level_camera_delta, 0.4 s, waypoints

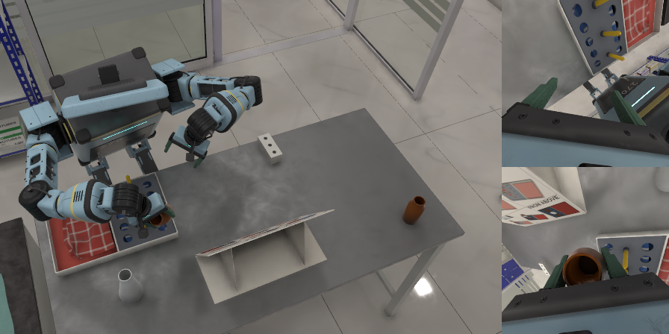R -228 1289 795, 36 90 24, -84 43 -35, 58. L -185 1259 1026, -38 92 11, -88 -39 28, 100. Base. Camera 2361, 3 79 62, 100 -4 0

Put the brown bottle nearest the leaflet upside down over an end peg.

R493483520523524490490 L521487495516470503500
